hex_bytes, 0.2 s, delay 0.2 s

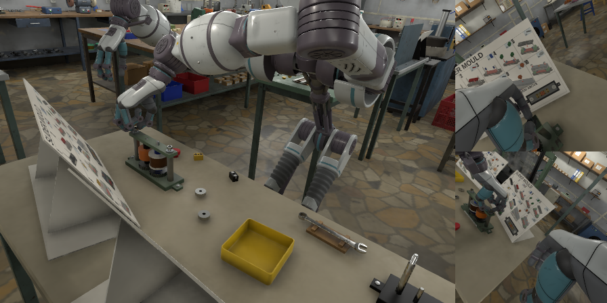R -396 310 1142, 0 100 0, -37 0 -93, 51, tips 21 22 153, 30 93 155, 6 94 154. L -247 400 851, 0 100 2, 79 -1 62, 0, tips 25 -45 132, 27 -72 135, 9 -56 78. Base. Camera 514, 3 47 88, 100 -7 0

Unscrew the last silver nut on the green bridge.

8008008008008008009318008008008008008008008008008078167F17F5806336FFF800800800800800800800800800800800800
